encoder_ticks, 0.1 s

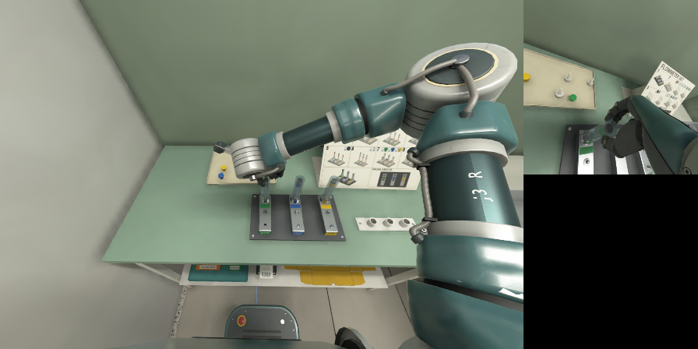R joints 109 18 -118 115 -113 84 -50, 490 -4 1017, 0 1 -100, 87 -50 -1, 24, tips 14 30 124, 24 69 125, 7 70 125, -10 40 62, -21 40 56. Torso joints 760. Base. Camera 130 0 1477, 64 1 -77, 2 -100 0
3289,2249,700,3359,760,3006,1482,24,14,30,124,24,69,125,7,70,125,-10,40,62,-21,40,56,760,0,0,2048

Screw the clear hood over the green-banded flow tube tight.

3251,2179,738,3238,916,3151,1695,10,17,44,120,23,63,124,6,62,123,-10,40,59,-21,40,55,760,0,0,2048
